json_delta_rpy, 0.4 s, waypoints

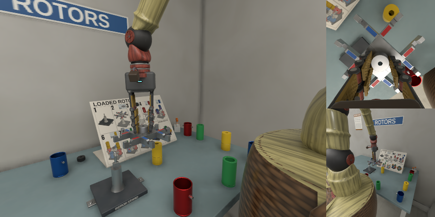R 431 272 201, 1 -1 -100, -42 -91 0, 34. Base. Camera -45 396 349, 91 -38 -18, -39 -92 -2

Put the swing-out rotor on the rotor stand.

{"arm": {"position": {"x": -23.5, "y": 99.5, "z": -6.4}, "rotation": {"roll": 0.5, "pitch": 0.3, "yaw": -6.4}, "grip": 0.17}, "base": {"forward": 0.0, "left": 0.1, "turn_left": 0.0}}
